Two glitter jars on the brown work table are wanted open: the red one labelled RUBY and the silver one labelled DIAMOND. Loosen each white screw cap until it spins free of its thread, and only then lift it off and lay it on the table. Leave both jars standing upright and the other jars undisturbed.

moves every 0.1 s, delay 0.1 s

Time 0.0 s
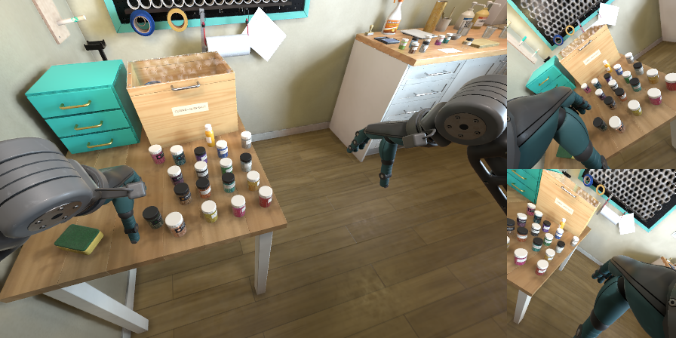C546 R567588339500600500473500596096t515488623i521606624m504606625r487607622e630592267 L445590310501600500527499404096t515512623i521394624m504394625r487393622e383574233

hold
B503500498
B509500493
B519500486
B529500479
B538501473
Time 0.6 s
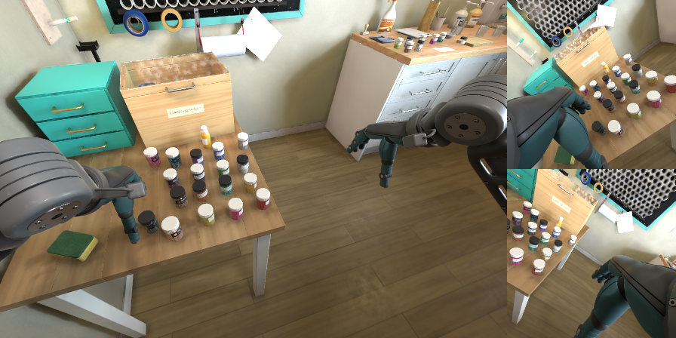C546 R567588339500600500473500596096t515488623i521606624m504606625r487607622e629592267 L445590310501600500527499404096t515512623i521394624m504394625r487393622e384573231

B546502466
B554503461
B560505456
B565507452
B568510449
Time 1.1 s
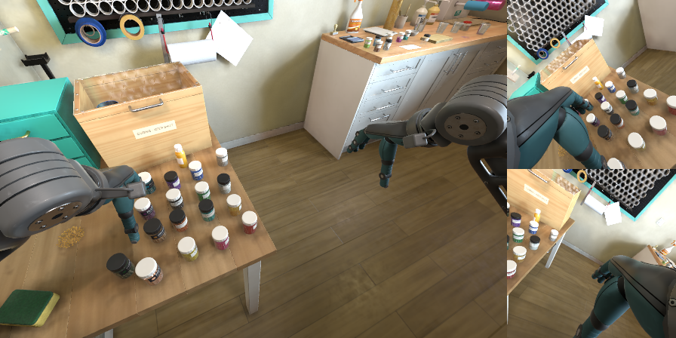C546 R567588339500600500473500596096t515488623i521606624m504606625r487607622e630592266 L445590310501600500527499404096t515512623i521394624m504394625r487393622e384574227

B569513447
B569515446
B568517446
B566520447
B562521449
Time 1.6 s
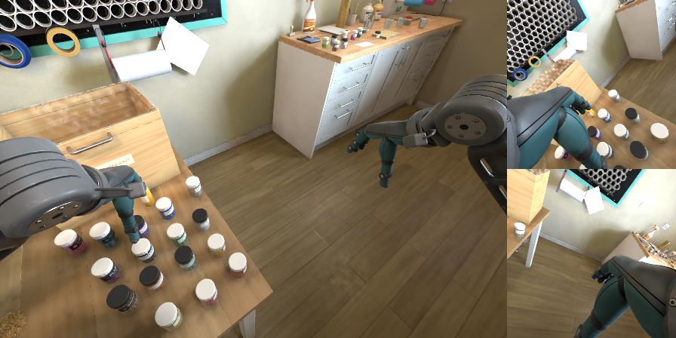C546 R567588339500600500473500596096t515488623i521606624m504606625r487607622e630592266 L445590310501600500527499404096t515512623i521394624m504394625r487393622e385574227

B557522452
B550522455
B544521460
B537518465
B530516471
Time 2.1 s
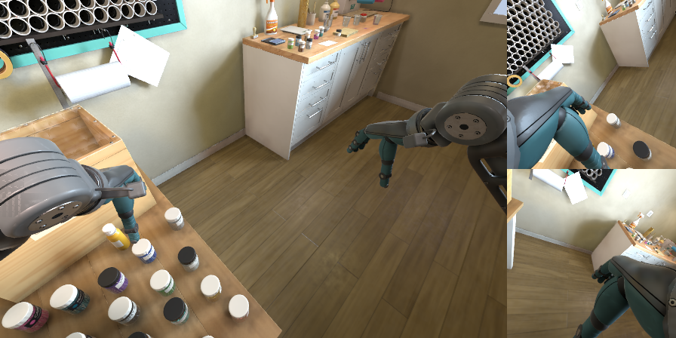C546 R567588339500600500473500596096t515488623i521606624m504606625r487607622e630592267 L445590310501600499527499404096t515512623i521394624m504394625r487393622e385574230

B522513478
B515509485
B508504492
hold
hold
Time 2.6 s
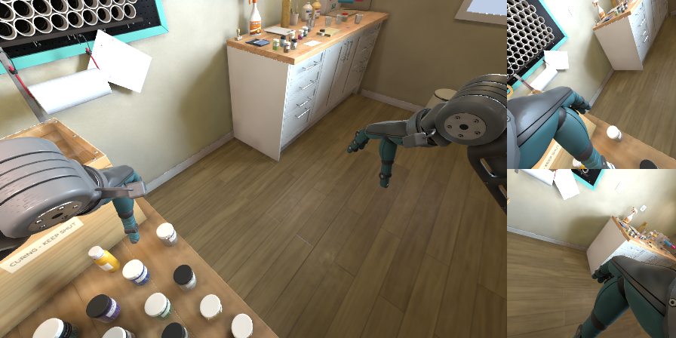C546 R567588339500600500473500596096t515488623i521606624m504606625r487607622e630592267 L445590310501600500527499404096t515512623i521394624m504394625r487393622e384574232

hold
hold
hold
hold
Ri501500500r500489501
Ri502500500m501500500r500458494
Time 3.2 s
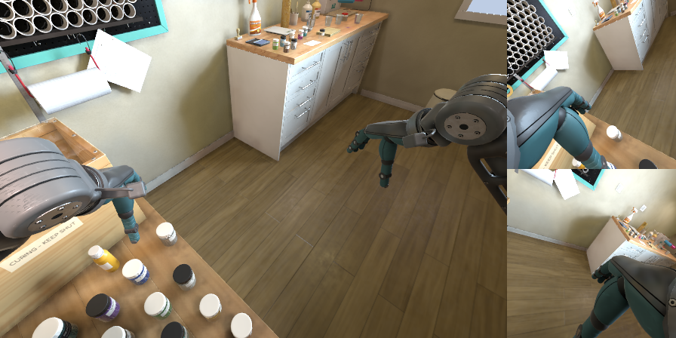C546 R567588339500600500473500596096t515488623i521606624m504606625r487607622e630592267 L445590310501600500527499404096t515512623i521394624m504394625r487393622e383574233

Rm502500500r502436467
Ri502500500m502500500r503448447
Rr502476456
Rr501496478
Rr500499493
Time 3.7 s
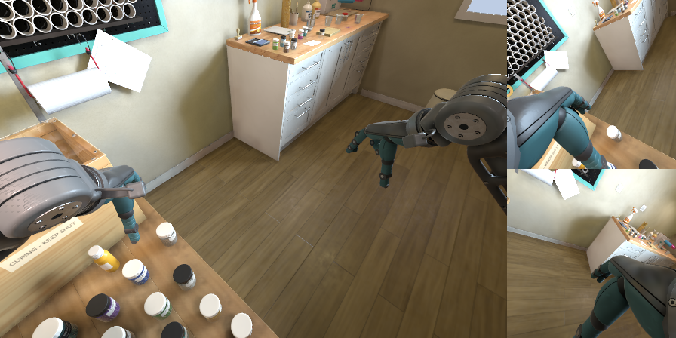C546 R567588339500600500473500596096t515488623i524605624m506606625r490540572e630592267 L445590310501600500527499404096t515512623i521394624m504394625r487393622e383574233

Rr500500495
hold
Li501500500r500511501
Li502500500m501500500r500542494
Lm502500500r502564467
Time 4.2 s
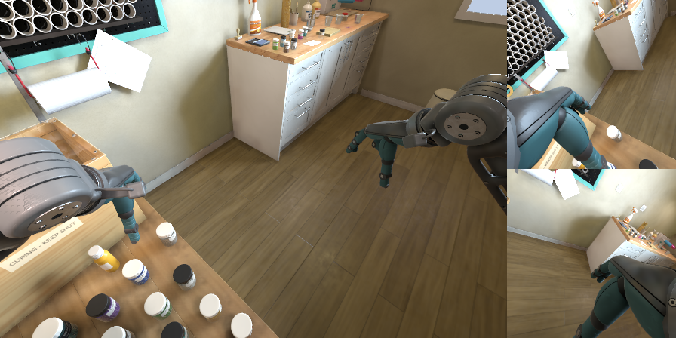C546 R567588339500600500473500596096t515488623i524605624m506606625r490540567e630592267 L445590310501600500527499404096t515512623i521394624m504394625r488395622e383574233

Li502500500r503552448
Lr503525455
Lr501504475
hold
Rt500501500i500499500m500499500 Lt500499500i500501500m500501500r500500496
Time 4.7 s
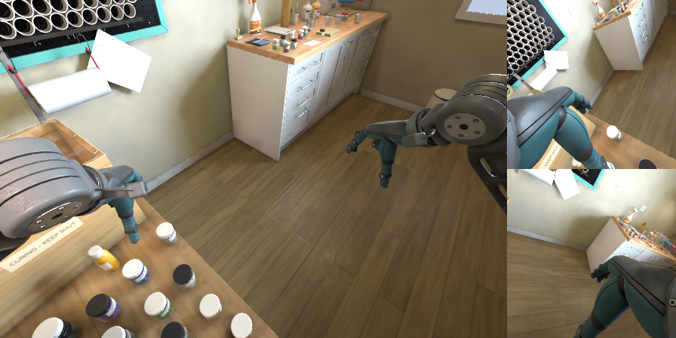C546 R567588339500600500473500596096t515488623i524605624m506606625r490540566e630592267 L445590310501600500527499404096t515512623i524395624m506394625r490460569e383574233

R498503498499500501500t500511501i500492501m500488500 L502502499500504500500t500488501i500515501m500512500
R494508494499499504500 L505505497500511500500i500515501
R487518486497499508500t500507501i500493501m500495500 L510510493500523500500t500485501i500513500m500512500
R480528478495498512500i500499500m501500500 L515515489500535500500t500489500i500504500m500512500
R474536472493497515500t500507501i500495501m500497500r500500498 L519520485499546500500t500494500i500505500m500505500
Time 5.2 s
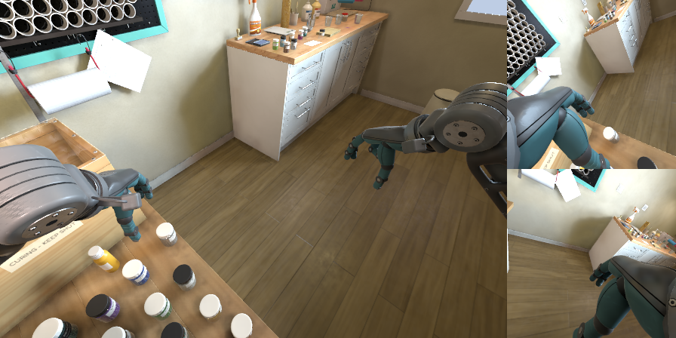C546 R564591336495600498472500596083t515498624i524597625m506596625r490540566e631594265 L447592308501600500511499401077t515500624i524410625m506406625r490460566e382576230

R470541469493497518500t500501500i500499500m501500500r500500499 L521522484499552500500t500496500m500505500
R469543467492497519500t500508501i500497501m500496500r500500499e509524469 L523523483500555500500t500496500i500502500m500501500
R468544466492497519500t500498500i500502500m500499500r500500501e502535469 L523524483500555500500t500489500i500504500m500504500r500499498
R468545466492497519500t500505500i500499500m500496500r501500500 L523524483500556500500t500496500i500502500m500502500r500500499
R468546466492497519500t500509500i500496500m500494500r500500497 L523523483500556500500t500502500i500501500
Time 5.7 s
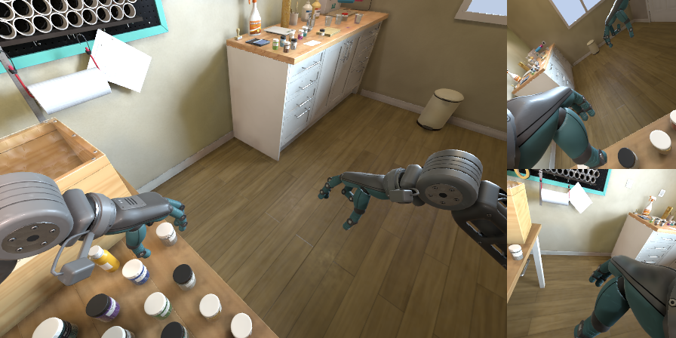C546 R548611320466593485466503594076t515503625i524595626m507594625r490540565e636604250 L458603300500600499430499429061t515490624i524414625m506413625r490460566e379585225

R469546466492497519500t500512500i499494500m500494500r500500497 L523523483500556500500i500498500r500500501
R468546466492497519500t500494499i500501499m500503500r500500501 L523524483500556500500e523513527
R468546466492497519500t500489499r500500503 L523524483499556500500i500499500
R468546466492496518500 L523523484500556500500
R468546466492496518500 L524523484500555500500
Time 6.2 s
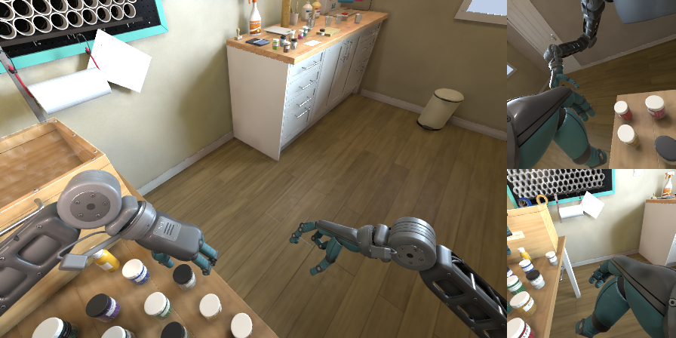C546 R529635301436571470460503591077t515502625i524594625m507594625r490540566e628628227 L470616290500600499404500528062t515491624i524415625m506415625r490460566e393594240

R468546466492497519500 L524523483500555500500e537503531
R468544467493498518500 L524523483500556500500e533485530
R470541469493498516500 L523523483500556500500e531467530
R476533476495498513500 L523523484500554500500e533456529
R484523484496498509500 L524523483500553500500e539456527
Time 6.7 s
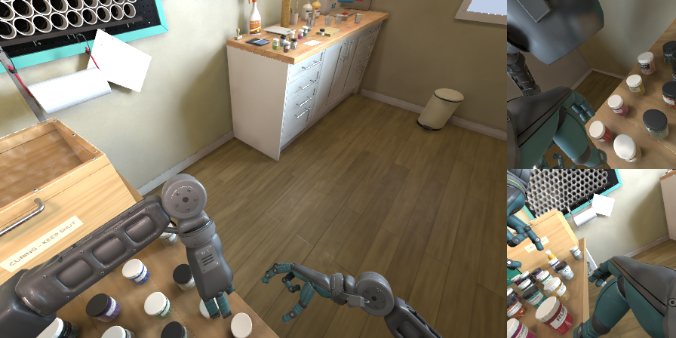C546 R513654285421546459455501589080t515499624i524594625m507594625r490540566e618638212 L481627282500600500461500592062t515491624i524415625m506415625r490460566e407589252

R492513491498499505500 L524523483500549500500e541463522
L523523483500544500500e540477517
L518519486500534500500
L513514490500523500500
L507508495500512500500
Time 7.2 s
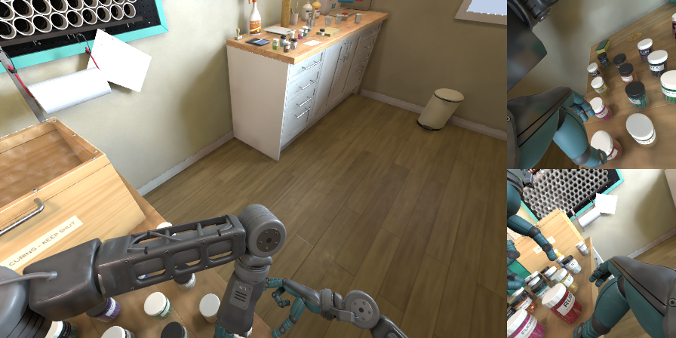C546 R509660281418537456453500588080t515499624i524594625m507594625r490540566e613641208 L492638274500600500540500592062t515491624i524415625m506415625r490460566e426574262

hold
hold
R498500499t500502500i500498500m500499500
R492501496t500506500i500494500m500495500
R483502491i500494500
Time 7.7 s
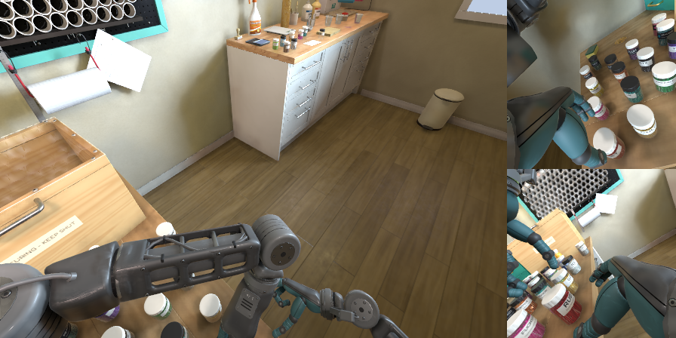C546 R509660281418538456453500588080t515499624i524594625m507594625r490540566e613641208 L494640272500600500549500587062t515491624i524415625m506415625r490460566e429575263

R474502486t500505500i500494500m500495500 L500501500
R469502484t500505500i500494500m500495500 L500503500
R473501486t500505500i500494500m500495500 L500507499
R482500490t500505500i500494500m500495500 L500511499
R491500495t500505500i500495500m500495500 L500514499
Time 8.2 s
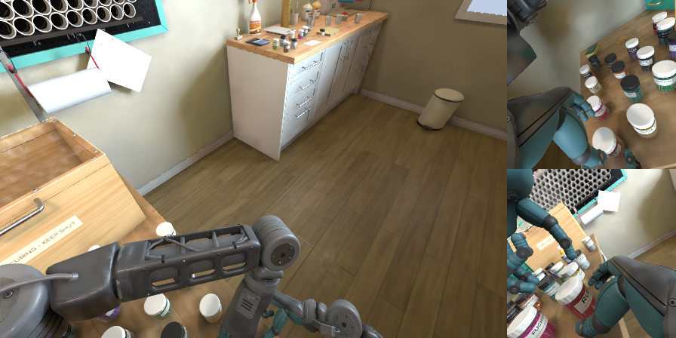C546 R497661275418538456453500588063t515508624i524584625m507586625r490540566e608644207 L494641272500600500549500587062t515491624i524415625m506415625r490460566e429576263

Rt500505500i500495500m500495500 L501515500
Rt500504500i500495500m500495500 L500514500
Rt500504500i500495500m500495500 L500512500e502503500
Rt500504500i500495500m500495500 L500511500e501501500
Rt500504500i500495500m500495500 L500510500
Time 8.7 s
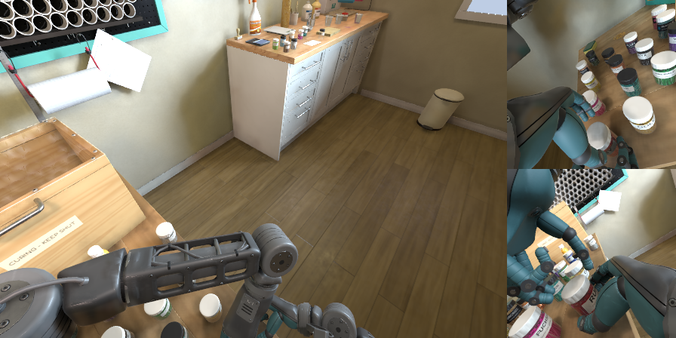C546 R494661273418538457453500588049t515514624i524576625m507579625r490540566e607644206 L494648272500600500549500587062t515491624i524415625m506415625r490460566e429580263

Rt500499500i500501500m500495500 L499508500
Ri500501500m500495500 L500504500
Rt500502500i500499500m500499500 L500503500
Rt501518498i499491499m500494498r500500498
Rt502533492i498484497m499488495r500500497
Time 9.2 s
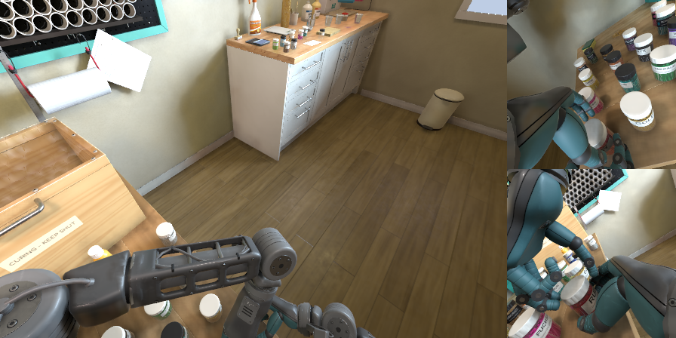C546 R494661273418538457453500588046t515513624i524575625m507573626r490540566e607644206 L494651272500600500549500587062t515491624i524415625m506415625r490460566e430581263

Rt503541487i498480495m499481493
Rr500500497 Lt500494500i500506500m500506500
Rt504540486i498479494m499480492r500500497 Lt500488500i500512500m500512500
Lt500488500i500512500m500512500
Rr500500497 Lt500489500i500511500m500510500
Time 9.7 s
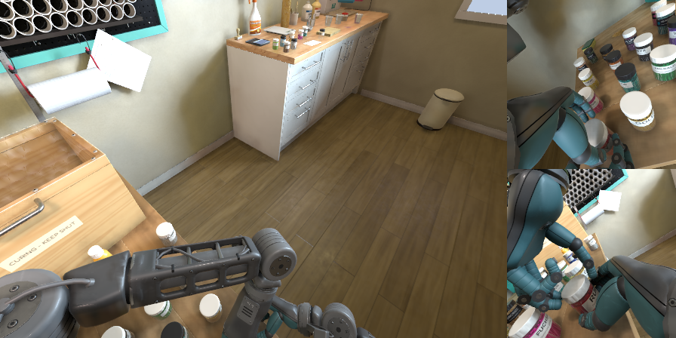C546 R494661273418538457453500588040t515518624i523573625m506573625r490540562e607644206 L494652272500600500549500587052t515487624i524420625m506420626r490460566e430581263

Lt500492499i499502500m500503499r500500499
Lt502477495i499509498m500509496r500500497
Rr500501498 Lt503463488i498515496m500516494
Lt503464487i498517495m500517493r500500497
L500499500500499499500t503462486i498522494m500521493r500500497
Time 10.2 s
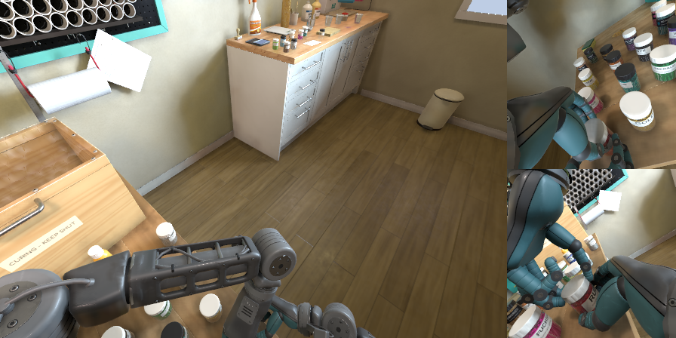C546 R494661273418538457453500588040t515518624i523574625m506573625r490541559e607644206 L494652272500600500549500587041t516480624i524425625m506425625r490460564e430581263

Rt503539486m500480493r500501498 L500499500500491499500m500522493
L501499500500480500500r500500497
R500501499500502500500 L501499500500465500500t504464487i497520495m499520493r500500497e479505493
R500501499500503500500 L501499500500454500500t505467489i497518496m499519494
R500501498499503500500 L500499499501447499500t505470491i497517496m499518494r500499497e462505485
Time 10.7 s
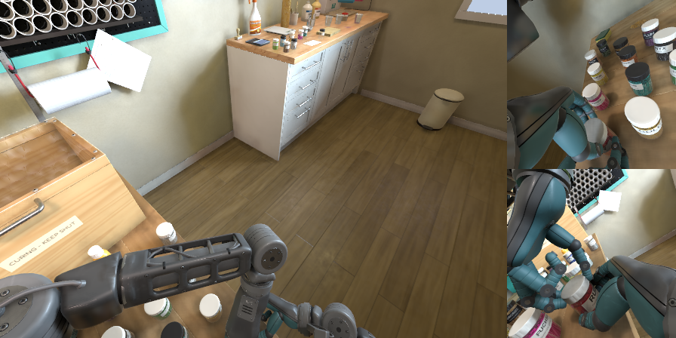C546 R495661273418538457454500589040t515518624i523573625m507573625r490542556e607644206 L494652272500600500524500597040t514480624i525426625m506425625r490460559e425583261

R500501499499503500500 L500499500501445499500t504472492i497516497m500517495
R500501499500504500500 L500499500500444499500t503473492m500515495e457502478
R500501499500504500500 L500500500500444499500t502474493i498515497r499499499
R500500498500503500500 L500500500501445500500m500514496e458494473
R500500498500503500500 L500500500501446500500t502474493r500498499
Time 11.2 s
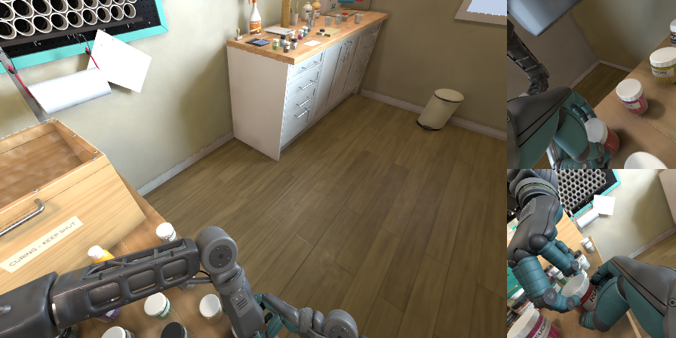C546 R495661273415537462459500591040t515518624i524573625m507574625r490542556e606644202 L495652272500600500435500576040t516481624i524425626m506425625r490458556e405585252

R500501499500503500500 L500499501501451499500e470486477
R500501499500503500500 L499500501501456499500e480477484
R500501499500503500500 L499500501501460500500t502471492i497516496m500516495
L500500500500463500500
R500500498500502500500 L500500500500466500500e491501490
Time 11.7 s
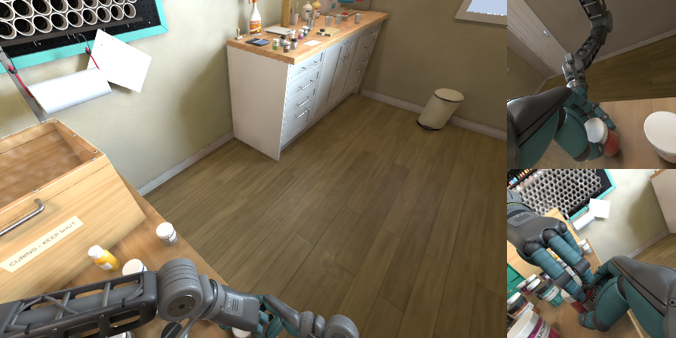C546 R495661273413537467464500593040t515518624i523574625m507574625r490542556e605644199 L495651272500600500400500502040t516480624i524425625m506425625r490456555e392576242

R500500499500502500500 L500500500500466500500t502470491e488525486
R500500498500502500500 L500500499500462500500i498516496e490549482
R500501499500503500500 L499500500501456500500e497552485
R501500499500503500500 L499500501501451500500
R501500499500503500500 L500500502501448500500
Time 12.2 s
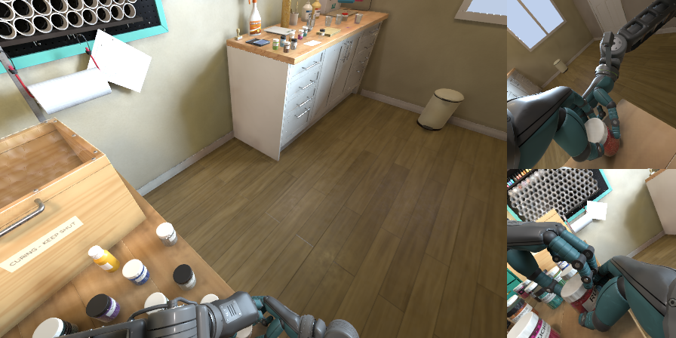C546 R494661273412537470468500595040t516518624i523574625m507574625r490542556e604643196 L495651272500600499419500441040t515481624i524426625m506426625r490456555e387589235

R501500500500503500500 L500499502501453500500
L500499502501463500500e522520514
R500500499500501500500 L500500501501477500500
hold
hold
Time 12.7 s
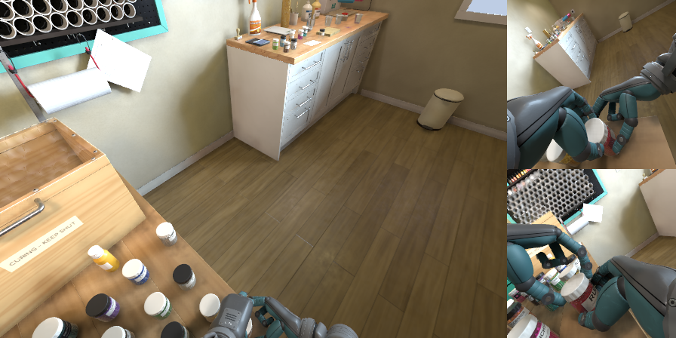C546 R495661273411537474472500596040t516518624i523574625m507574625r490542556e603643193 L495651272501600500477500403040t515481624i524426625m506426625r490456555e397603239

hold
Lt501484497i499508499m500508498
L500499501t501500500i500501500m500501500
L500498501500502500500t500502500i500498500m500498500
L500497500500503500500t500503500i500496500m500496500
Rt501539487r500501500 L500494500500505500500t499509500i500489500m500489500r500501502
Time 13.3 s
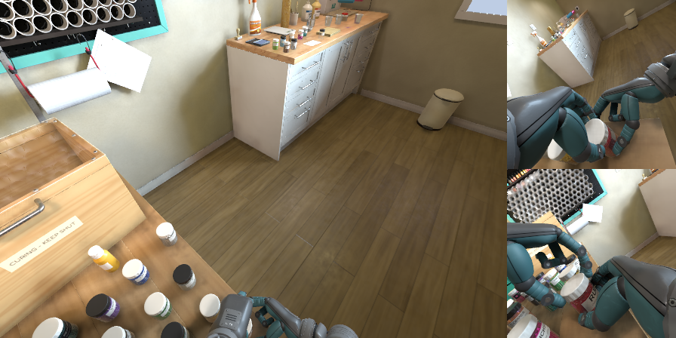C546 R495661273411537474472500596040t516518624i523574625m507574625r490542556e603643193 L495651272500600500478500403045t516485624i524425625m506425625r490456555e397602239

L500491500500510500500t499513499i500487500m500487500r500501505
R500500501500499500500 L500492500499525500500t499512499i500491500r500501506
R499501501500498500500 L500496500499539501500t500504500i500496500r500501505e476475487
R499501501500497500500 L499499500499546501500t500499500m500499500r500501505e478471488
R500500501500497500500 L500500499500547500500r500502504e485466494
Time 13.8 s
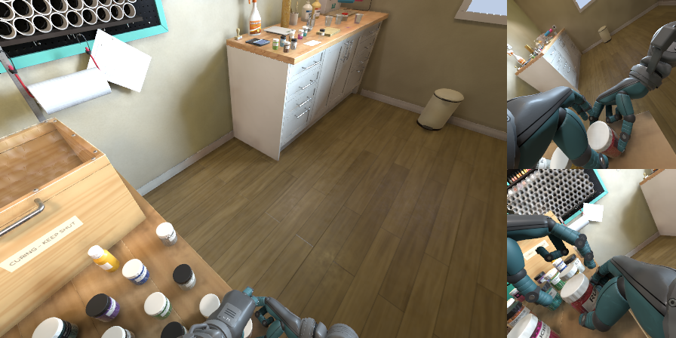C546 R495661273411537472470500595040t515518624i523574625m507574625r490543556e604643195 L495648272500600500441500419070t515497624i524412625m506412625r490458562e389593236

R500500501500497500500 L500500499500545499500t500498500
R500500501500497500500 L500499500499542499500r500501502
R500500501500497500500 L500500501499540500500
R500500501501497500500 L501499501500540500500
R500500500501497500500 L501500500500541500500e512498514
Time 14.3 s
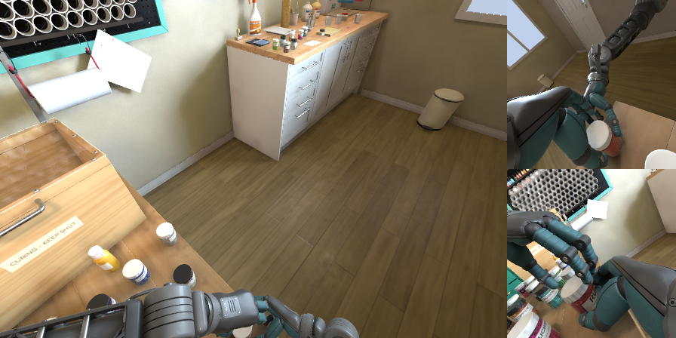C546 R495661273413537468465500594040t515518624i523574625m507574625r490543556e605644198 L495648272500600500403500474068t515495624i524412625m506412625r490460566e388583237

R500501500500497500500 L501500499499542500500
R500501500500497500500 L501500499499546500500e523507521
R500500501500496500500 L501500499499553500500
R500500501500496500500 L501499499500558500500
R500500501500496500500 L500500500500559500500e543502530
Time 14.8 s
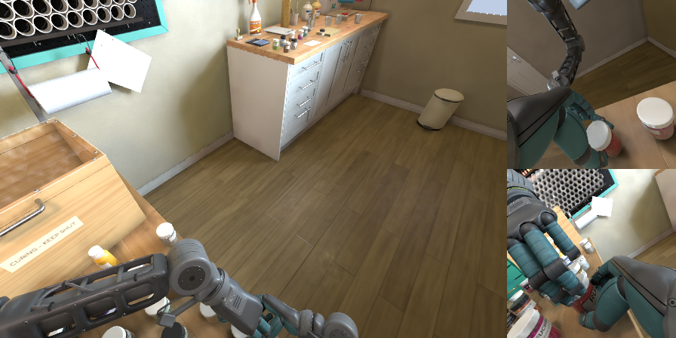C546 R494662273415537463460500592040t515518624i523574625m507574625r490543556e607644202 L495648272500600500414500550068t515495624i524412625m506412625r490460566e398585246

R500500500500496500500 L500500500500559500500
R500500500500496500500 L499500500500558501500
R500500501500497500500 L500500499500551501500e539494519
R499501500500497500500 L500500500500539501500
L499500500501523501500
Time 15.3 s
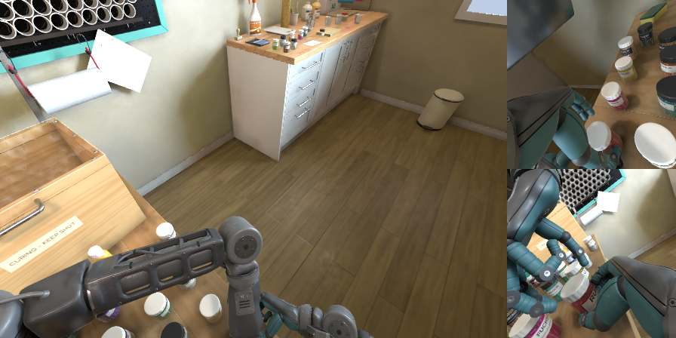C546 R495661273418537457454500589040t515518624i523574625m507574625r490543556e607644206 L495648272501600499495501600068t515495624i524412625m506412625r490460566e419585258

R500500500 L499500500501510501500
R500500500
hold
Rt504539487 Lt500498500i500501500m500501500
L500503501t500487500i500512500m500512500
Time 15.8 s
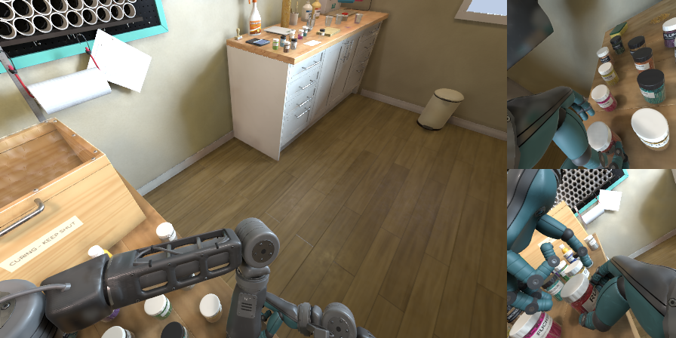C546 R494661273418537456453500588040t515518624i523574625m507574625r490543556e608644207 L494647272500600500517500599068t515495624i524412625m506412625r490460566e423584260

L499508501
L499510501t500488500i500512500m500512500
L499508500t500496500i500502500m500502499
L499505500t501484498i499507499m500508498r500500498
Lt503469492i498514497m500514495r500500497
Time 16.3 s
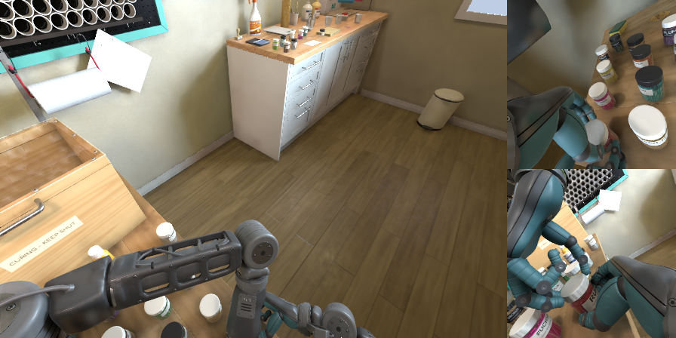C546 R494661273418537456453500588040t515518624i523574625m507574625r490543556e608644207 L494650272500600500516500599044t515483624i524424626m506423626r490460566e423585260

Lt504462487i498518495m500518494
Lt504465488i498517496r500500497
L500501499500493500500i498519496m499519495r500500497
R500500500500501500500 L500500500500484500500t503468490i498517496m499518495
R500500500500502500500 L500500500500469500500t502471492i498515497m500516496r500500497e478502491
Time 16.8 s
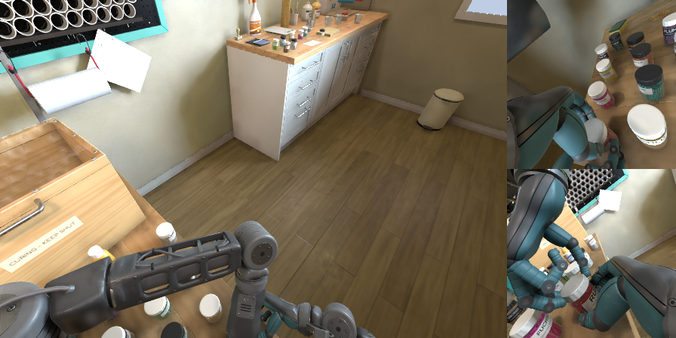C546 R494661273418537456453500588040t515518624i523574625m507574625r490543556e607644207 L494651272500600500510499599040t515480624i524426625m506425625r490460561e421586259

R500500499500503500500 L500501500500455499500t502475494i499513498m500513497
R500500499500503500500 L500501500500445499500t501478495i499511498m500511497r500499497e457503478
R500500499500504500500 L500501500500441499500t501482496i499510498m500510498
R500500499500504500500 L500501501500441499500t501484497i499508499m500509498r500499498e456499471
R500500498500504500500 L500501500500441499500t501485497r500499498
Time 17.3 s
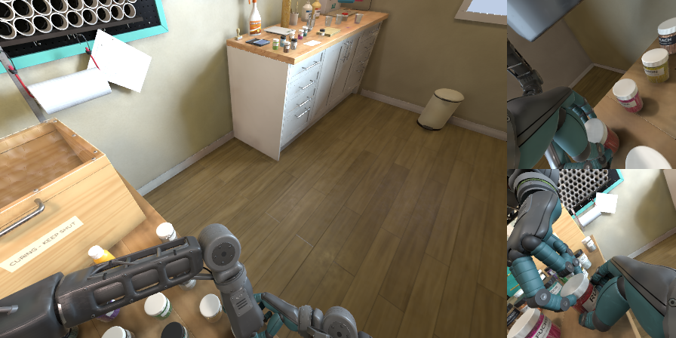C546 R495661273416537460457500590040t515518624i523574625m507574625r490543556e607644204 L494651272500600500440499580041t515481624i524425625m506425625r490459558e406587252

R500500498500503500500 L500501501500445499500t500482497i499509499e464490472
R500500498500503500500 L500501501500452499500t500480496i498511498m500511498r500499499e476481481
R500500498500503500500 L500501502501457500500t500478495m500512497r500499500
R500501498500503500500 L499501501501460500500m500511497
R501501498500502500500 L500502500501461499500e488506486
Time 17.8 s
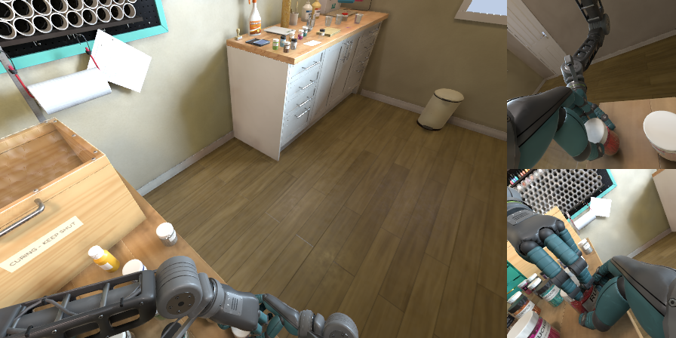C546 R494661273414537465463500593040t515518624i523574625m507574625r490543556e606644200 L494651272499600500400500503041t516481624i524425625m506425625r490458556e391581241

R501501498500502500500 L500502500501462499500t500479495i499511498e490531483
R501500498500502500500 L500502501500458500500e495554480
R501500498500503500500 L499501501500452500500e505563482
R501500498500504500500 L499501502501447500500
R501501498500504500500 L498501502501446500500
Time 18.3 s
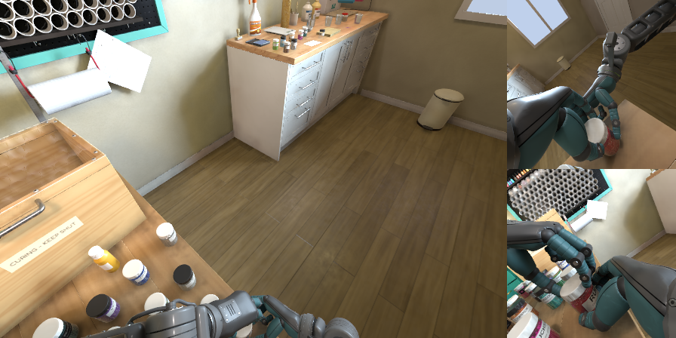C546 R495661273412537470468500595040t515518624i523574625m507574625r490543556e605643196 L495651272501600499429500430040t516481624i524426625m506425625r490457556e389602232

R501501499500503500500 L498500502501454500500
R501501499500502500500 L499498502501469501500
L499497501501483501500
R500501499500501499500 L499495501
R500501499 L499495501
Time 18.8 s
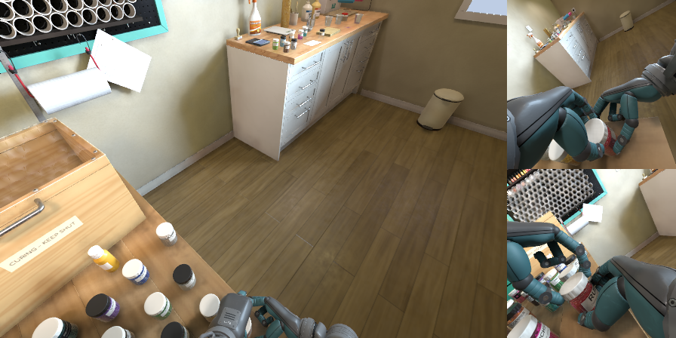C546 R495661273411537473472500596040t517518624i523574625m507573625r490543556e604643194 L494650272501600499477500403040t516481624i524426625m506426625r490457556e397610235

L500496501
Rt500539487
hold
hold
Lt499488498i499505499m500505499
L500499501500501500500t500499500i500501500m500501500
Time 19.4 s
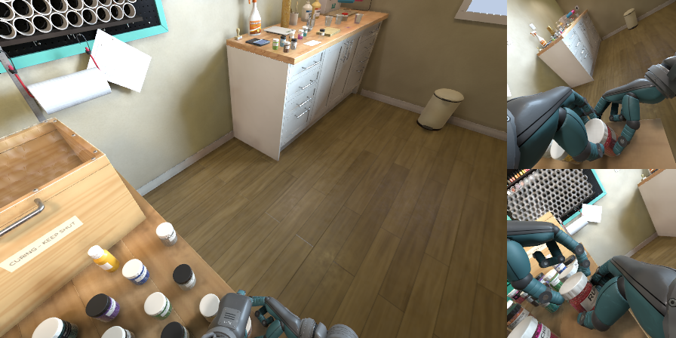C546 R495661273411537474472500596040t517518624i523574625m507573625r490543556e603643193 L494649272501600500479500402041t516481624i524426625m506425625r490457556e398610236

Rt499539486i499479494 L500501501t500502500i500498500m500498500
L499501500500502500500t500503500i500496500m500496500
L499497500500504500500t499507500i500490500m500490500r500501502
R500500500501499500500 L500493500500509500500t499512500i500487500m500489500r500501505
R500500500501498500500 L500494500500523501500t499512499i500491500r500501505
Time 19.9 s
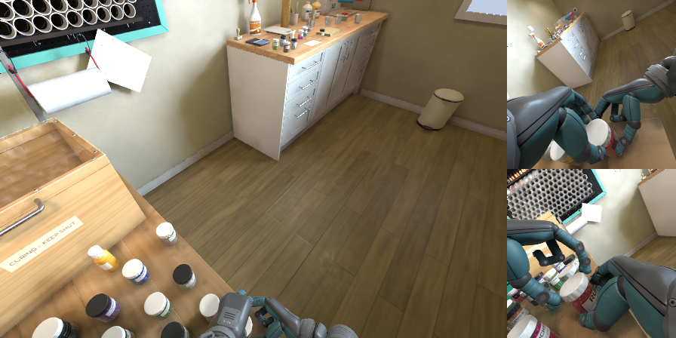C546 R495661273411537474472501596040t515518624i525573625m507573625r490543556e603643193 L494649273501600500475500403051t516487625i524421625m506421625r490457556e397609235

R500500501500497500500 L500496500500538501500t500505500r500501506
R499501501500496500500 L500498499499546500500i499499500m500498500r500501505
R499501501500495500500 L500499500499548500500t500498500r500501504e482471494
R500500501500495500500 L501500500499548500500t500498500e489467503
R500500501500496500500 L500500500500546499500
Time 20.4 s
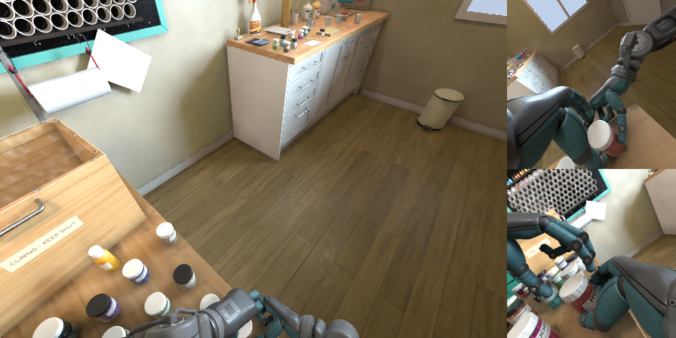C546 R494661273413537469467500594040t515518624i525573625m507573625r490543556e605643198 L494647272499600500424499435069t515496625i524412625m506412625r490459565e388599232

R500500501500496500500 L500500500499545499500
R500501500500496500500 L500500500499545500500
R500501501501495500500 L501500500500546500500
R500500501501495500500t503539487i497480495 L501500499500548500500
R500500501500495500500 L501500499499552500500
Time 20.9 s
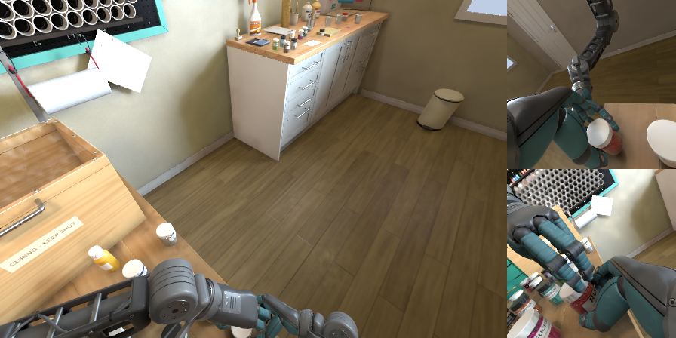C546 R494661273415538463460500592040t514518624i525573625m507573625r490543556e607644203 L494647272500600500400500509068t515495624i523412625m506412625r490460566e390592238

R500500501500495500500 L501499499499553500500
R500500501500496500500 L501499500500544500500e529499524
R500501500500497500500 L500500499500530500500
L499501500500515501500
L500500500
